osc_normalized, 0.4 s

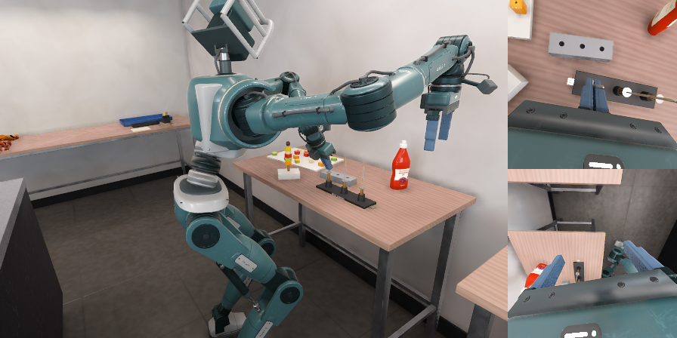R 468 -409 306, 0 0 -100, -87 -50 0, 110. L 425 36 99, 49 13 -86, 26 -97 0, 2. Base. Camera -161 -979 518, 24 91 -34, 96 -28 -6

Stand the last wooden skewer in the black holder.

[0.000, 0.000, 0.000, 0.000, 0.000, 0.000, -1.00, -0.001, 0.001, -0.106, 0.000, 0.000, 0.000, 0.99, 0.000, 0.000, 0.000]
